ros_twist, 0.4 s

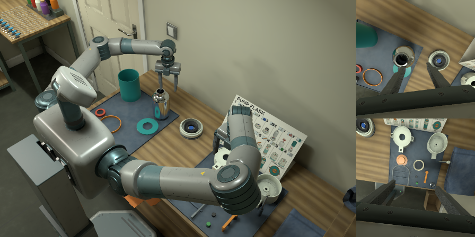R 436 -417 389, 0 0 -100, 0 -100 0, 128. L 677 165 263, 0 0 -100, 54 -84 0, 70. Base. Camera -221 -744 1393, 50 46 -73, 69 -72 1

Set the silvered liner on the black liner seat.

right_twist: {linear: {x: 0.000, y: 0.001, z: 0.001}, angular: {x: 0.00, y: 0.00, z: 0.00}}
right_gripper: {position: 0.128}
left_twist: {linear: {x: -0.014, y: 0.073, z: -0.014}, angular: {x: 0.01, y: -0.01, z: -0.01}}
left_gripper: {position: 0.070}
cmd_vel: {linear: {x: 0.000, y: 0.000}, angular: {z: 0.000}}
